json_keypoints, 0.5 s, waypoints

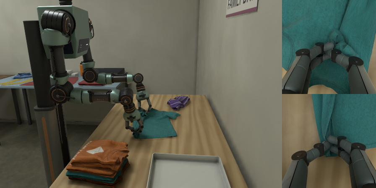R 399 -133 33, 17 29 -94, 99 -5 16, 0, tips 0 -6 142, 12 6 144, -12 8 145. L 465 141 34, 21 -29 -94, -98 -6 -20, 0, tips 0 0 141, 12 1 142, -12 -1 143. Base. Camera 433 -1243 565, 0 96 -28, 100 -1 -3
{"right": {"points": [379.1, -168.6, 145.6, 389.6, -132.8, 31.1, 409.3, -133.8, 34.4], "thumb": [0.0, -5.7, 142.4], "index": [11.5, 5.8, 144.2], "middle": [-11.5, 7.7, 145.2]}, "left": {"points": [440.5, 175.4, 146.1, 455.4, 140.2, 31.9, 475.0, 141.5, 35.8], "thumb": [0.0, -0.3, 141.0], "index": [11.5, 1.5, 142.0], "middle": [-11.5, -0.8, 143.3]}, "base": [0.0, 0.0, 0.000]}

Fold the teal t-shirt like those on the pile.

{"right": {"points": [375.1, -170.3, 148.1, 378.4, -132.3, 32.0, 422.8, -135.2, 41.3], "thumb": [0.0, -21.8, 145.2], "index": [11.5, 19.6, 146.9], "middle": [-11.5, 19.5, 146.9]}, "left": {"points": [432.4, 175.5, 149.3, 439.5, 140.1, 32.7, 482.5, 143.2, 42.8], "thumb": [0.0, 20.2, 146.0], "index": [11.5, -18.9, 146.4], "middle": [-11.5, -18.2, 146.5]}, "base": [0.1, 0.1, 0.000]}
